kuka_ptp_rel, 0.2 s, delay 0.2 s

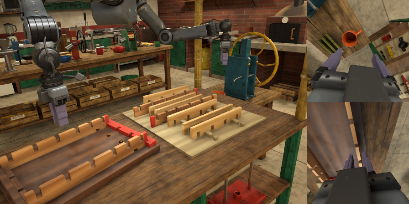R joints 90 131 -115 85 -66 2 170, -8 -729 114, 0 1 -100, -81 58 0, 29. L joints 35 -7 -11 68 3 -103 11, 607 118 117, 0 0 -100, 0 -100 0, 94. Torso joints 548. Base. Camera 423 -1372 435, -17 92 -36, 99 16 -6

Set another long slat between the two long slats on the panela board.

R: PTP_REL {A1 0.32, A2 -1.55, A3 -0.07, A4 0.15, A5 -0.10, A6 -0.26, A7 0.70}
L: PTP_REL {A1 0.13, A2 -0.03, A3 0.02, A4 -0.17, A5 0.01, A6 0.07, A7 0.00}
